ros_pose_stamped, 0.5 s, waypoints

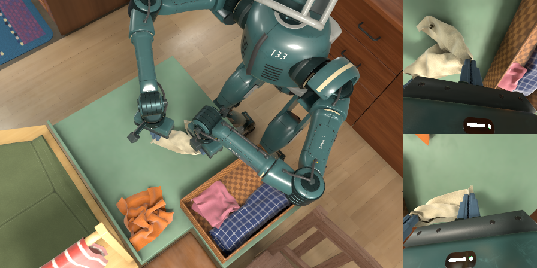R 500 -28 82, -1 0 -100, 46 -89 -1, 2. L 411 101 91, -1 -1 -100, -1 100 -1, 2. Base. Camera 734 437 1212, -28 -31 -91, -79 61 4
right_pose: {position: {x: 0.4996, y: -0.0276, z: 0.0822}, orientation: {x: -0.972, y: -0.237, z: 0.002, w: 0.003}}
right_gripper: {position: 0.0018}
left_pose: {position: {x: 0.4106, y: 0.1007, z: 0.0909}, orientation: {x: 0.004, y: -1.000, z: 0.004, w: 0.003}}
left_gripper: {position: 0.0019}
base: {forward: 0.0000, left: 0.0000, turn_left: 0.000}

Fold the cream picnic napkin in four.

right_pose: {position: {x: 0.5034, y: -0.0557, z: 0.1422}, orientation: {x: -0.989, y: -0.148, z: 0.005, w: 0.001}}
right_gripper: {position: 0.0000}
left_pose: {position: {x: 0.4405, y: 0.0904, z: 0.1409}, orientation: {x: 0.002, y: -1.000, z: 0.000, w: 0.006}}
left_gripper: {position: 0.0000}
